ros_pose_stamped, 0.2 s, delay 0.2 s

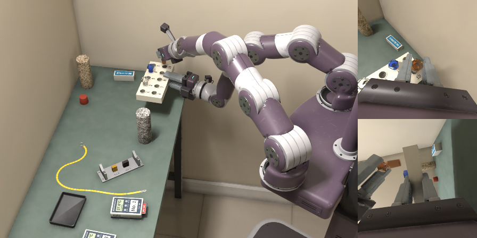R 664 -66 106, 99 13 -1, -1 0 -100, 25. L 707 -99 188, 71 -30 -64, -38 -92 1, 25. Base. Camera -234 1102 1410, 41 -56 -72, -81 -58 0
right_pose: {position: {x: 0.6638, y: -0.0658, z: 0.1058}, orientation: {x: -0.531, y: 0.470, z: -0.464, w: 0.530}}
right_gripper: {position: 0.0254}
left_pose: {position: {x: 0.7070, y: -0.0993, z: 0.1879}, orientation: {x: 0.888, y: -0.175, z: 0.417, w: 0.088}}
left_gripper: {position: 0.0255}
base: {forward: 0.0000, left: 0.0000, turn_left: 0.000}

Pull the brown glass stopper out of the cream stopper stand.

right_pose: {position: {x: 0.6635, y: -0.0657, z: 0.1068}, orientation: {x: -0.530, y: 0.470, z: -0.465, w: 0.532}}
right_gripper: {position: 0.0125}
left_pose: {position: {x: 0.7055, y: -0.0997, z: 0.1896}, orientation: {x: 0.888, y: -0.177, z: 0.415, w: 0.089}}
left_gripper: {position: 0.0155}
base: {forward: 0.0001, left: 0.0001, turn_left: 0.000}
